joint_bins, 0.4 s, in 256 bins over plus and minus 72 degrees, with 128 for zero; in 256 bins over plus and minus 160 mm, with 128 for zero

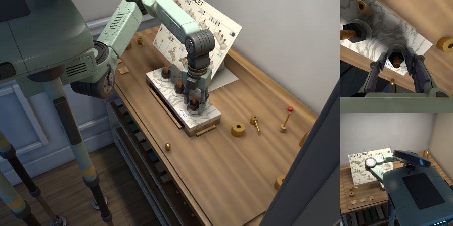R joints -42 109 74 131 66 89 -124, 520 -161 102, 0 0 -100, 54 -84 0, 48. Torso joints 616. Base. Camera 80 -755 838, 34 59 -73, 87 -50 0

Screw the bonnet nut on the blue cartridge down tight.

127 130 129 128 127 126 99 18 128 128 128 128
